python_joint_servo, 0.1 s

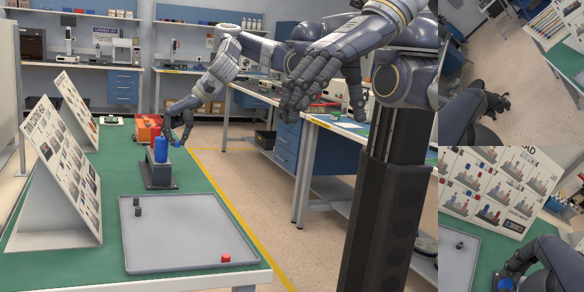R joints 51 99 -102 121 54 -77 98, 453 -200 1031, 0 0 -100, 94 -34 0, 10, tips 15 34 124, 24 58 126, 6 59 125, -10 43 56, -22 42 51. L joints 94 88 -46 112 94 -96 18, 361 381 1226, 0 0 -100, -100 0 0, 96, tips 15 12 123, 21 -106 124, 4 -106 125, -13 -107 122, -28 -104 102. Torso joints 645. Base. Camera 664 867 1314, -29 -92 -26, -96 28 8
right.servo_j([0.892, 1.733, -1.783, 2.105, 0.936, -1.342, 1.707])
right.gripper.move(0.010)
right.move_thumb(0.015, 0.034, 0.124)
right.move_index(0.024, 0.058, 0.126)
right.move_middle(0.006, 0.059, 0.125)
right.move_ring(-0.010, 0.043, 0.056)
right.move_little(-0.022, 0.042, 0.051)
left.servo_j([1.645, 1.540, -0.800, 1.962, 1.640, -1.681, 0.314])
left.gripper.move(0.096)
left.move_thumb(0.015, 0.012, 0.123)
left.move_index(0.021, -0.106, 0.124)
left.move_middle(0.004, -0.106, 0.125)
left.move_ring(-0.013, -0.107, 0.122)
left.move_little(-0.028, -0.104, 0.102)
torso.move(0.645)
base.move(0.000, 0.000, 0.000)

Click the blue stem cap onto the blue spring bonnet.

right.servo_j([1.065, 1.742, -1.728, 2.077, 0.979, -1.257, 1.520])
right.gripper.move(0.000)
right.move_thumb(0.017, 0.051, 0.118)
right.move_index(0.022, 0.048, 0.123)
right.move_middle(0.006, 0.052, 0.122)
right.move_ring(-0.011, 0.042, 0.056)
right.move_little(-0.021, 0.042, 0.051)
left.servo_j([1.644, 1.542, -0.799, 1.960, 1.641, -1.682, 0.314])
